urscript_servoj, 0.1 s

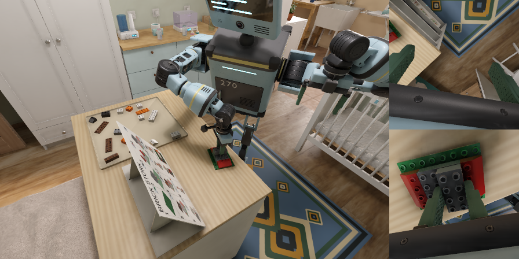R joints 119 5 -108 96 94 -71 -42, 424 39 888, 0 1 -100, -75 -66 -1, 31. L joints 149 70 -87 120 -59 115 -123, 338 339 1186, 0 0 -100, 0 100 0, 110. Torso joints 433. Base. Camera 1048 201 1583, -67 -32 -67, -45 89 2
servoj([2.0800, 0.0914, -1.8915, 1.6723, 1.6369, -1.2458, -0.7349]) # right
rq_move(184) # right
servoj([2.6084, 1.2266, -1.5119, 2.0960, -1.0271, 1.9997, -2.1435]) # left
rq_move(0) # left
set_torso([0.433])
set_base([0.000, 0.000, 0.0000])

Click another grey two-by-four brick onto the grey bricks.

servoj([2.0556, 0.0843, -1.9066, 1.6564, 1.6169, -1.2317, -0.7382]) # right
rq_move(207) # right
servoj([2.6066, 1.2251, -1.5128, 2.0907, -1.0302, 1.9999, -2.1480]) # left
set_base([0.000, 0.000, 0.0001])
